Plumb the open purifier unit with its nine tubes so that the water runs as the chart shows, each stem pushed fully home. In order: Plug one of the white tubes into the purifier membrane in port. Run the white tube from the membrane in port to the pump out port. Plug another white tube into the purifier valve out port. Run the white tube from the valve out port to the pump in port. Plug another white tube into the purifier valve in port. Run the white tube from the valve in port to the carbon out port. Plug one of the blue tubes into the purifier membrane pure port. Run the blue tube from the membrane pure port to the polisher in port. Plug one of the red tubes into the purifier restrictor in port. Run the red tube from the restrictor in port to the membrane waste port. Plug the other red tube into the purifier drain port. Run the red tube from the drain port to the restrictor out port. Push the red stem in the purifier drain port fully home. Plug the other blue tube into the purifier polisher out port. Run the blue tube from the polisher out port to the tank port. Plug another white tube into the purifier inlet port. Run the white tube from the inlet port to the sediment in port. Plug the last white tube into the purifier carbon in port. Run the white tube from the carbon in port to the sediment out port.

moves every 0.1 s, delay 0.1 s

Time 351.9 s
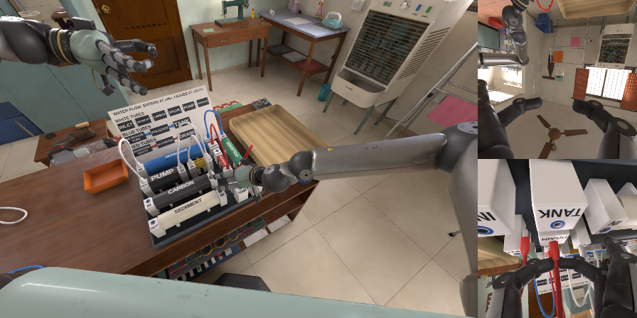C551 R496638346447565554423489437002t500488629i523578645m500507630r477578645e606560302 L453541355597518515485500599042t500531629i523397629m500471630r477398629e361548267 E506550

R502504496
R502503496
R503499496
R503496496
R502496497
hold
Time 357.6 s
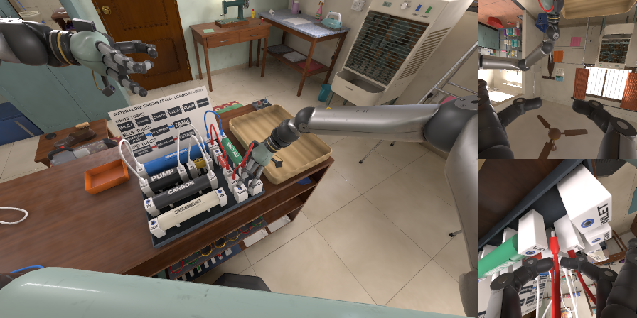C551 R505640352434575489498484401006t500486629i523603629m500509631r477603629e598550307 L453541355597518515485500599042t500531629i523397629m500471630r477398629e361548267 E506550

Rt500504500m500495500
Rt500505499m500494499
Rt500505499m500494499
Rt500503498m500496498
Rt500507495i500496504m500490493r500498502
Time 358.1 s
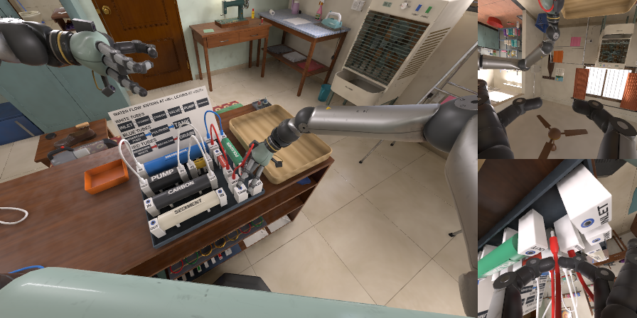C551 R505640352434575489498484401003t500488631i523603629m500508632r477603629e598550307 L453541355597518515485500599042t500531629i523397629m500471630r477398629e361548267 E506550

Rt500510493i500494505m500484489r500494505
Rt500511492i500494505m500483488r500492507
Rt500511493i500494505m500483489r500493506
Ri500494505r500494505
Ri500493505r500494504
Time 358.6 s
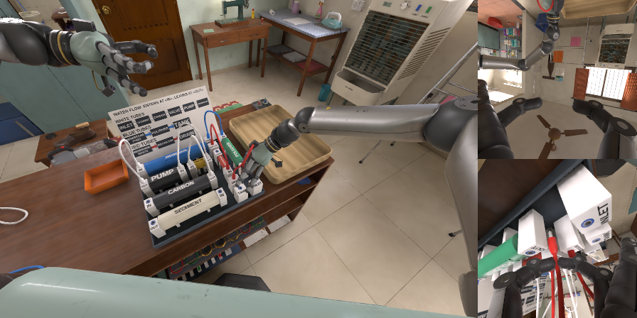C551 R505640352434575489498484401001t500488629i523594636m500507631r477594637e598550307 L453541355597518515485500599042t500531629i523397629m500471630r477398629e361548267 E506550

Ri500493505r500495504
hold
Ri500495503r500496503
Ri500497502r500497502
Rr500499501
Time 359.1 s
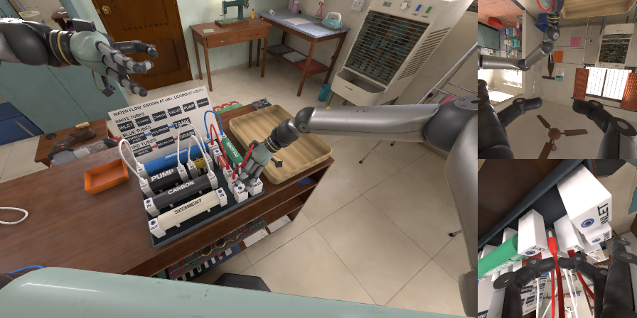C551 R505640352434575489498484401001t500488629i523587641m500507631r477588641e598550307 L453541355597518515485500599042t500531629i523397629m500471630r477398629e361548267 E506550

Ri500498501
Ri500499501
hold
Ri500499500
Ri500502499
R501497499
R501489498501500499500i500499500
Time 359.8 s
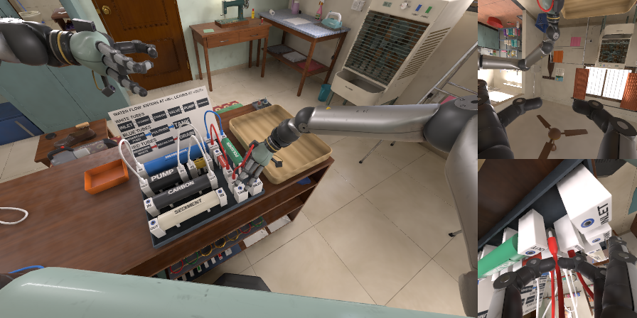C551 R505640352434575489498484401001t500488629i523588641m500507631r477588641e598550307 L453541355597518515485500599042t500531629i523397629m500471630r477398629e361548267 E506550

R500481498501499498500i500501499e499485500
R499474497502497498500e496479500
R499472497503496497500
R497473500504498496500
R494477503504499496500
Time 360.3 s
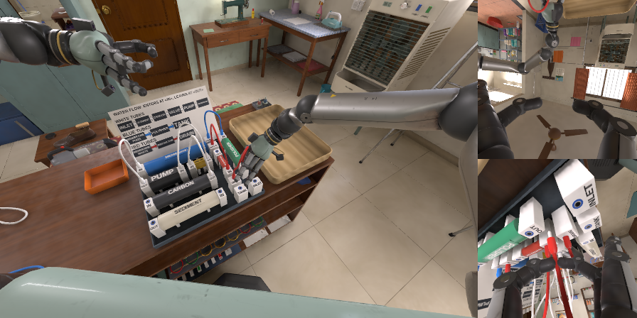C551 R504629351438578490501488401001t500488629i523584643m500507631r477588641e598539306 L453541355597518515485500599042t500531629i523397629m500471630r477398629e361548267 E506550

R489482509502502498500
R485488515501506499500
R482494519501509499500
R480497521501511500500
R479498522500511500500
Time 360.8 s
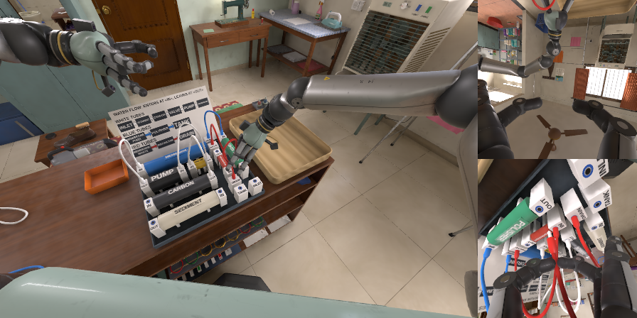C551 R495622361440580500489492401001t500488629i523584643m500507631r477589640e590537309 L453541355597518515485500599042t500531629i523397629m500471630r477398629e361548267 E506550

R478497523500511500500
R478496523501512501500
R478497522501512501500
R477497523500512500500
R479497522500511500500
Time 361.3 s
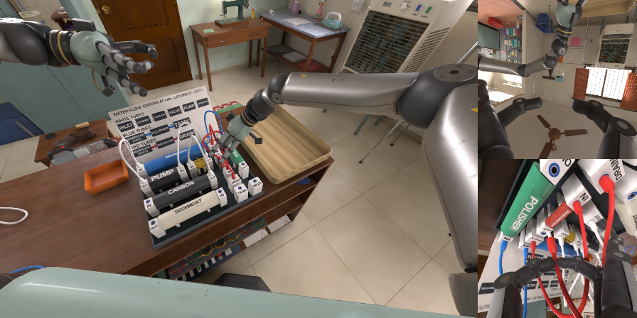C551 R484621372441580511471492405001t500488629i523587641m500507631r477589640e577541313 L453541355597518515485500599042t500531629i523397629m500471630r477398629e361548267 E506550

R487498514500508500500
R495498505
R500498501501502501500
hold
hold
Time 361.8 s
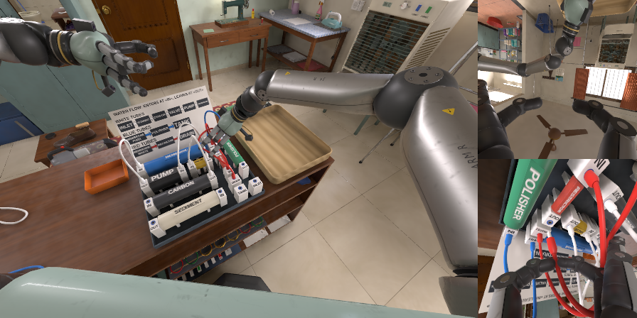C551 R480621377442580516463492407001t500488629i523588641m500507631r477589640e574542314 L453541355597518515485500599042t500531629i523397629m500471630r477398629e361548267 E506550

hold
R498503502498505503500
R497508504496508506500e501514501
R497511504495509507500e501516501
R497511504496508506500
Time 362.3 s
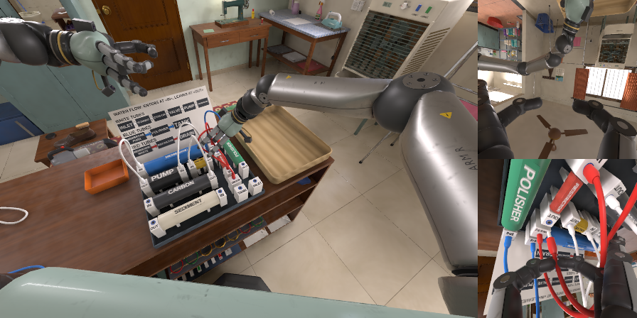C551 R479624379438577516457484411001t500488629i523588641m500507631r477589640e575546314 L453541355597518515485500599042t500531629i523397629m500471630r477398629e361548267 E506550

R497510503497506504500
R496510502498505503500
R497506501
hold
hold
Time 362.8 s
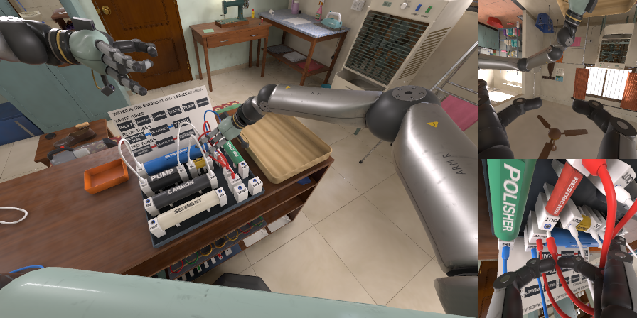C551 R477627380436575517453479414001t500488629i523588640m500507631r477589640e574550314 L453541355597518515485500599042t500531629i523397629m500471630r477398629e361548267 E506550

hold
hold
R501505500500503501500
R501509500499504502500
R500508500
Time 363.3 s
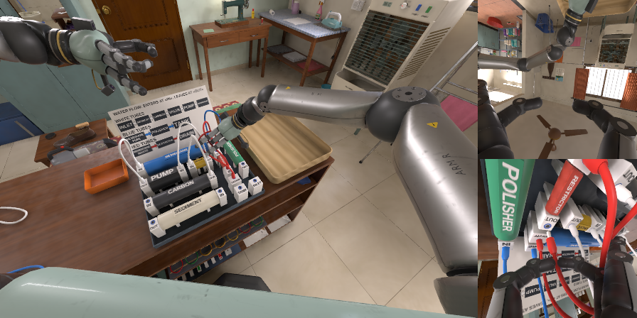C551 R477629380436574518452478415001t500488629i523588640m500507631r477590640e575552314 L453541355597518515485500599042t500531629i523397629m500471630r477398629e361548267 E506550

R499506501500502500500
R498506500
R497506500
R498505501
R499505501
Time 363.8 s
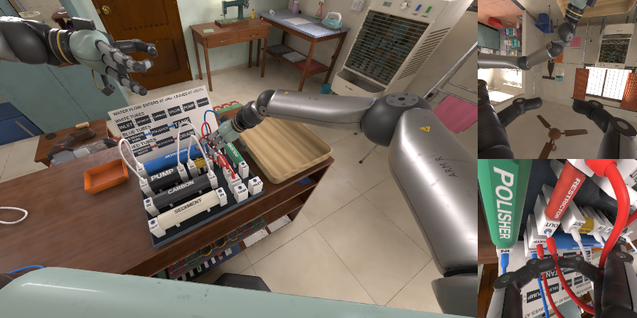C551 R476632380435574517451477416001t500488629i523589640m500507631r477590640e573553315 L453541355597518515485500599042t500531629i523397629m500471630r477398629e361548267 E506550

R500505500
R501506499
R502508499
R502510499
R502510499
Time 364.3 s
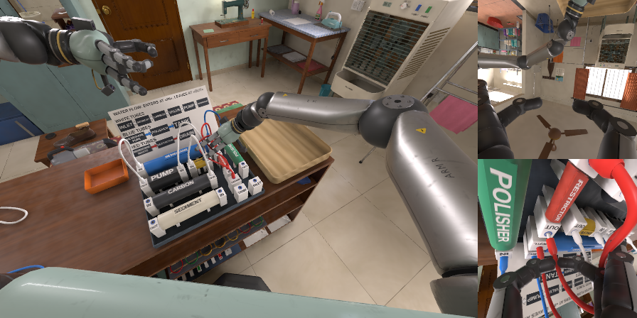C551 R476633380435574518451477416001t500489629i523589640m500507630r477590640e573555315 L453541355597518515485500599042t500531629i523397629m500471630r477398629e361548268 E506550

Rt500510494
Rm500484491
hold
hold
R502506499
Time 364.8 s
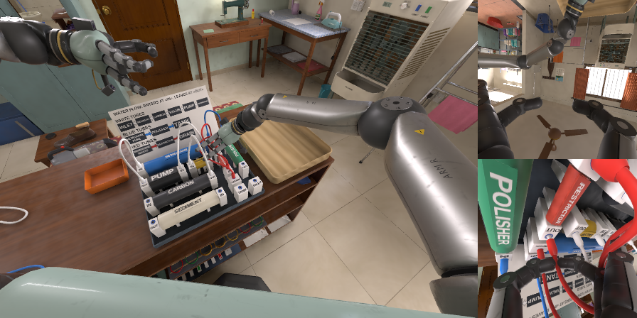C551 R477634380435574518451477416001t500489629i523589640m500507630r477590640e573555315 L453541355597518515485500599042t500531629i523397629m500471630r477398629e361548268 E506550

R504508498
R505511497
R505514497
R504517498
R504519497
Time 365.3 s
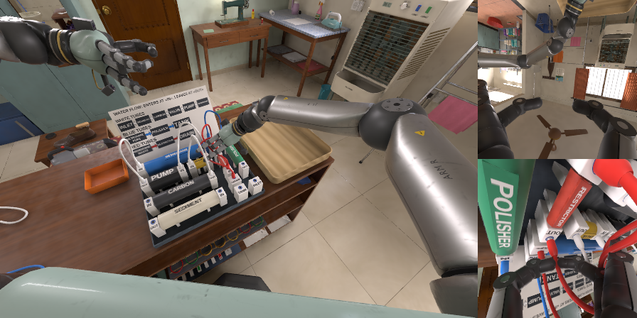C551 R477635380435574518451478416001t500489628i523589640m500508630r477590640e574556315 L453541355597518515485500599042t500531629i523397629m500471630r477398629e361548268 E506550

R504520497
R503521497
R502521496
R502522496
R501522497
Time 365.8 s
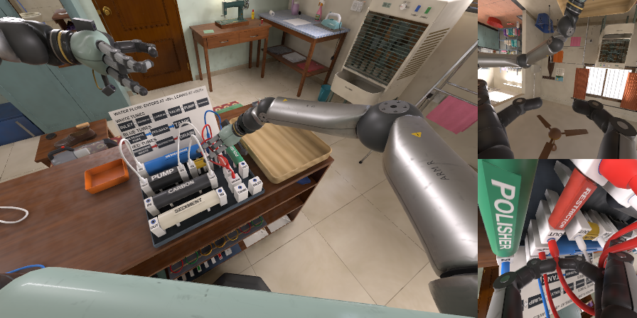C551 R477637381435574519451478416001t500490627i523589640m500508628r477590640e573557315 L453541356597518515485500599042t500531629i523397629m500471630r477398629e361548268 E506550

R500520497
hold
R501518496
R501513497
R502508498
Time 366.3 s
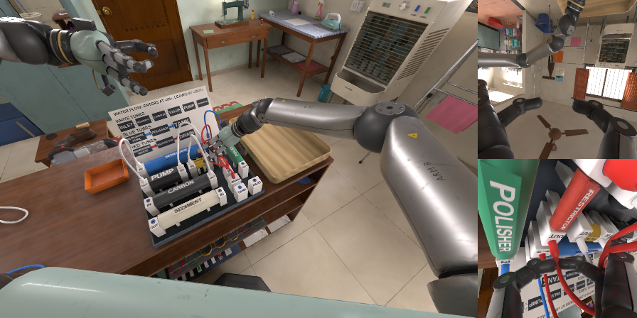C551 R477637381435574519451478416001t500490627i523589640m500508628r477590640e572557316 L453541356597518515485500599042t500531629i523397629m500471630r477398629e361548269 E506550

R502507498
hold
hold
hold
R502502498
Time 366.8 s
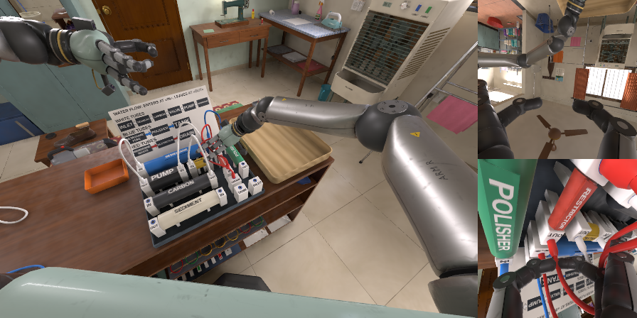C551 R477637380435574518451477416001t500489628i523589640m500508629r477590640e573557315 L453541355597518515485500599042t500531629i523397629m500471630r477398629e361548268 E506550

R502497499
R502498499
hold
hold
hold
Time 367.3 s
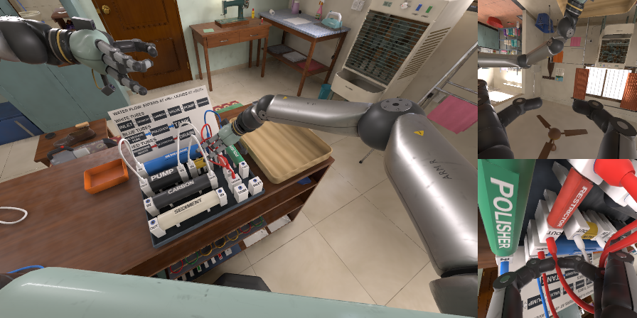C551 R477635380436574518451477416001t500488629i523589640m500507630r477590640e574556314 L453541355597518515485500599042t500531629i523397629m500471630r477398629e361548267 E506550

Ri500502499r500499500 Lt500497499m500501500
Rt500506496i500504497m500490494r500503498 Lt500494499m500505500
Rt500497498i500507495m500503498r500507495 Lt500494500
Rt500491500i500511491m500512500r500509493 Lm500505500
Rt500490500i500510491m500513500r500506495 Lm500505500
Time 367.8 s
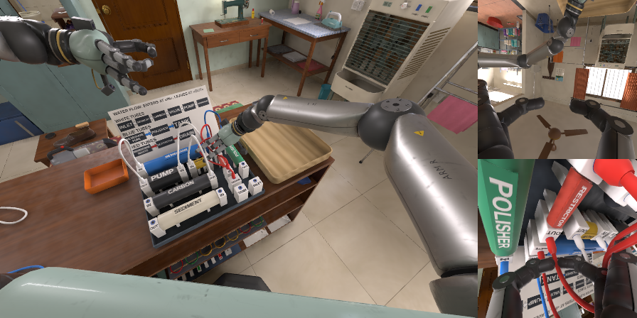C551 R477635380435574518451477416007t500486629i523596635m500511630r477596635e574556314 L453541355597518515485500599033t500526629i523397629m500475630r477398629e361548267 E506550

Rt500491500i500508492m500512500r500506495 Lt500498500m500505500
Rt500496500i500506494m500506500r500507494 Lt500498500
Ri500507493m500504500r500507493 Lt500497499
Rr500505495 Lt500500499i500501501m500502499
Ri500505495r500503496 Lt500497498i500504504m500506498r500504503
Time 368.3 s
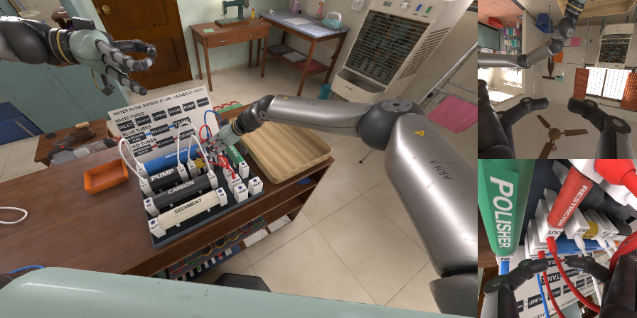C551 R477635380435574518450477416025t500478629i523604627m500521630r477604628e574556314 L453541355597518515485500599025t500523629i523397629m500480630r477398629e361548267 E506550

R503501499i500503496r500504496 L500500499501500501500t500499500i500500501m500500501r500500499
R511499499i500501498m500499500r500501497 L495505501505498505500t500498499i500501500m500503499r500501500
R521496500i500500499r500501498 L490509502510496509500t500499501i500498498m500497502r500497498
R528494507i500498500m500498501r500500499 L488511503512495511500m500498501r500499500
R531494514i500499499r500500499e508494498 L488512503512495512500i500497498r500499499
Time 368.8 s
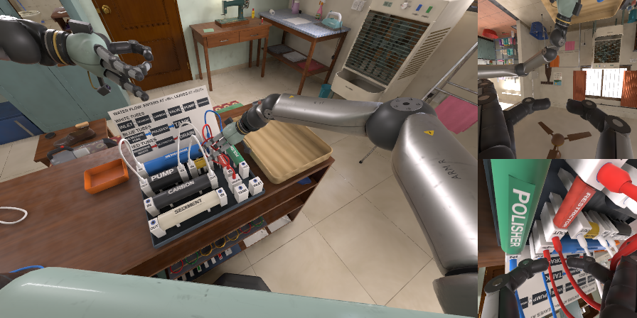C551 R485633382436574519449477417025t500478629i523603629m500521631r477604628e579555313 L448545357593528524480484597023t500521629i523400632m500481631r477397629e361548265 E506550

R534494522i500500498r500500498e503496500 L488513504512495512500i500496496
R535493527i500502496r500501497e499498501 L487512504512495512500i500498498
R533489528i500503494r500502496e495495502 L487512504512496512500
R530481527i500504494m500500499r500503495 L488512504512496513500r500499500
R526470522i500504494r500504494 L488512504511496514500
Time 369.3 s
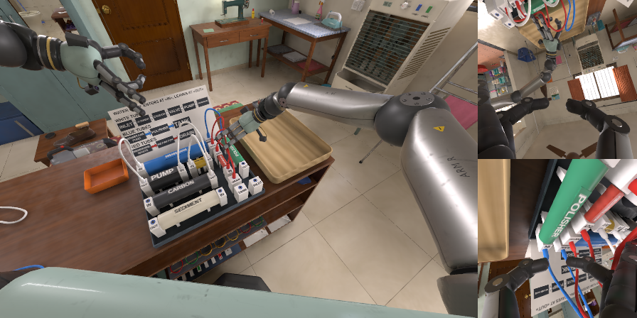C551 R499627394436574519450478416024t500478629i523604627m500520631r477603629e580551313 L441552360584540537479460589023t500521629i523398629m500481631r477397629e360548261 E506550

R520459516i500504494r500505493 L487512504510497514500
R515450512i500501499r500505492 L487512503510498514500
R512446510i500499501r500506491 L487512503510498514500
R512437511499502502500r500510487 L488512503510497514500
R514434509498502503500i500501499r500513484 L489511502510497515500
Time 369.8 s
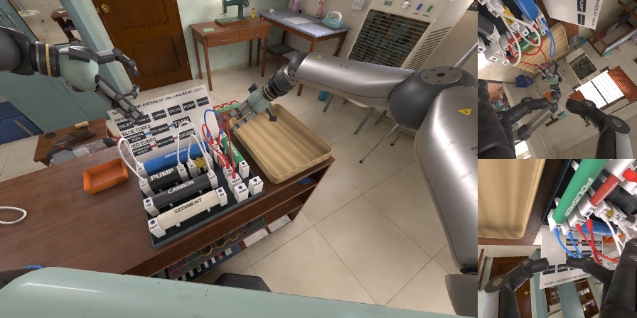C551 R506603400438576522451485414024t500478629i523602630m500520630r477603629e580538312 L432560363568553551490438578023t500521629i523398629m500480631r477397629e359548259 E506550

R515439506r500510486 L488512503509498515500
R516448498494503503500i500502498r500511485 L487513505508498515500
R520462484495502502500r500511485 L487513505508499515500
R525474470497501501500r500508488 L487512503507499516500
R530484461498501500500r500506490e543484479 L488511502507499516500
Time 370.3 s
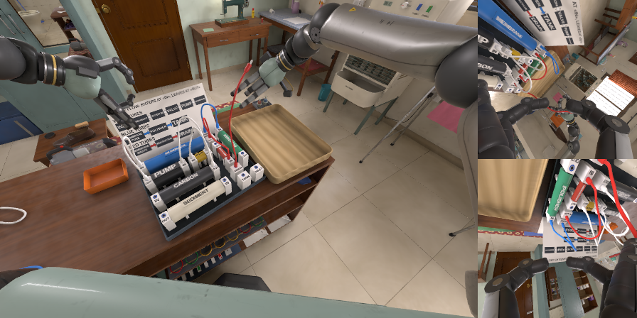C551 R517584393438575523449484415024t500478629i523601631m500520630r477609622e591526305 L424568365549562561508427568023t500521629i523398629m500480631r477397629e359548258 E506550

R532487457499500499500r500505492 L490511503506499516500
R532489455500500498500r500504492 L488513503506499516500
R531491455501500498500r500504493 L487514504506499517500
R531491455501499498500r500501497 L486513504506500517500
R531491455501499498500r500495506 L488512504505500515500
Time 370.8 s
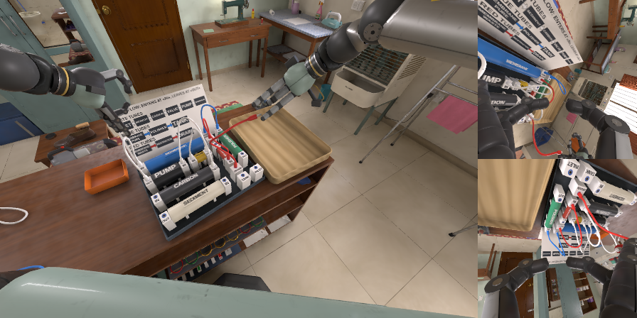C551 R533579370441577525448489415024t500478629i523601631m500520630r477610622e615521289 L416576369529567568531426559023t500521629i523398629m500480631r477397629e359548259 E506550

R531491456501499498500r500493507 L494507502503499509500
R531491456501499498500r500494506
R531491456501500498500e528500461
R528492459501500498500
R517495474
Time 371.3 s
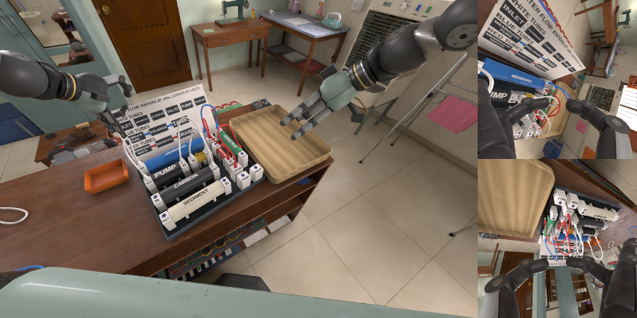C551 R548575348444578528448493415024t500478629i523601631m500520630r477603629e632522268 L415577369525567570535427558023t500521629i523398629m500480631r477397629e358548260 E506550

R506499491500499499500 L500499499
hold
hold
hold
hold
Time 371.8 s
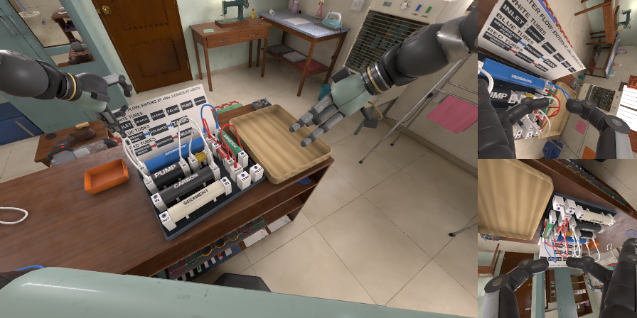C551 R549575348444579527448493415024t500478629i523601631m500520630r477603629e633522266 L415578369525567569535427559023t500521629i523398629m500480631r477397629e359548259 E506550

R501498497
R501498497 L501498498
R501499498
L501499499
hold
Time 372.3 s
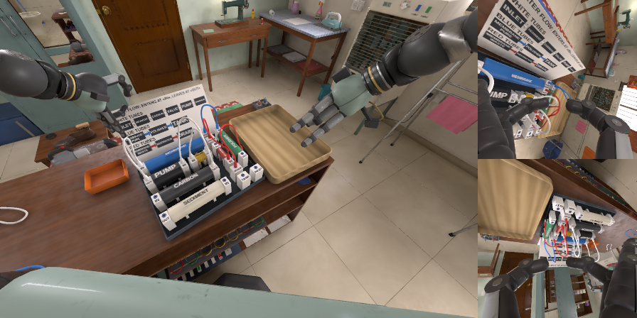C551 R549575347444579527448493415024t500478629i523601631m500520630r477603629e634522265 L415577369525567570535427558023t500521629i523398629m500480631r477397629e359548259 E506550

hold
hold
hold
B500500502
B500499508
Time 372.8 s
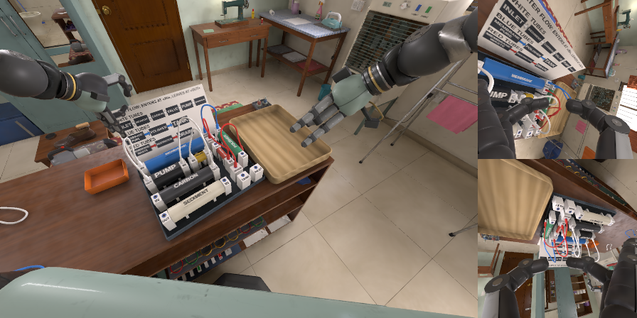C551 R549575347444578527448493415024t500478629i523601631m500520630r477603629e633522266 L415577369525567570535427558023t500521629i523398629m500480631r477397629e359548259 E506550

B500497519
B500496530
B500495540
B501493548
B501492556
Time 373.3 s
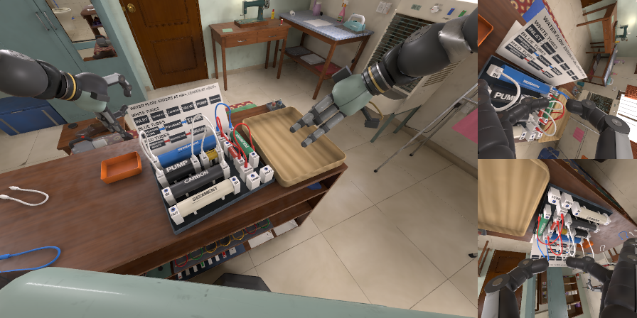C551 R549575347444579527448493415024t500478629i523601631m500520630r477603629e634522263 L415577369525567570535427558023t500521629i523398629m500480631r477397629e359548263 E506550

B500492563
L501499499 B500491570
B501490574
B501489577
B501489579
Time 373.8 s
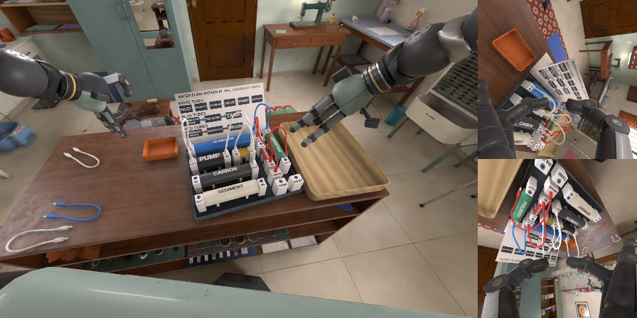C551 R549575347444579527448493415024t500478629i523601631m500520630r477603629e634522261 L415577369525567570535427558023t500521629i523398629m500480631r477397629e360548264 E506550

B501490578
B501490576
B501490575
B501490571
B500491565
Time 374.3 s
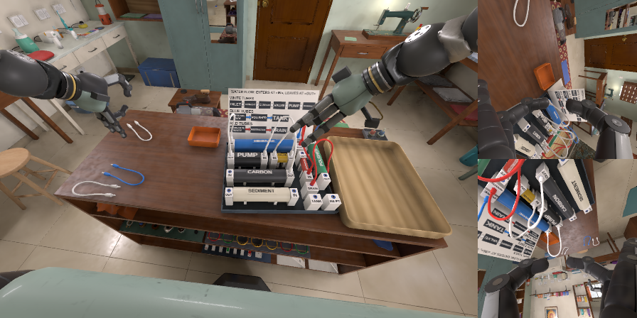C551 R549575347444579527448493415024t500478629i523601631m500520630r477603629e634522262 L415577369525567570535427558023t500521629i523398629m500480631r477397629e359548263 E506550

B500492558
B500494549
B501495541
B500496531
B500497520
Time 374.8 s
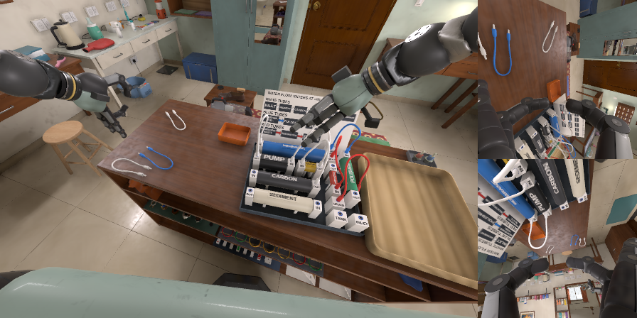C551 R549575347445579527448493415024t500478629i523601631m500520630r477603629e634522264 L415577369525567570535427558023t500521629i523398629m500480631r477397629e359548261 E506550

B500499510
hold
hold
hold
B499496500
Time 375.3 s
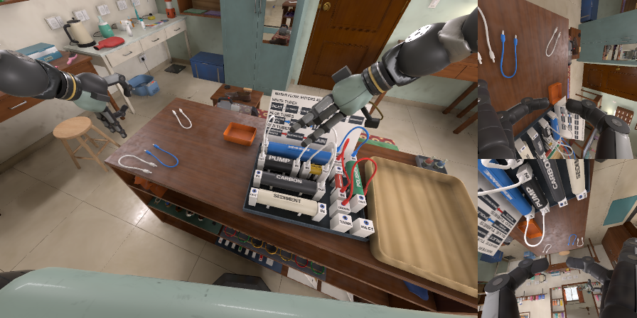C551 R549575347444579527448493415024t500478629i523601631m500520630r477603629e634522266 L415577369525567570535427558023t500521629i523398629m500480631r477397629e359548260 E506550

B496486499
B493474499
B490462498
B487452497
B484444496
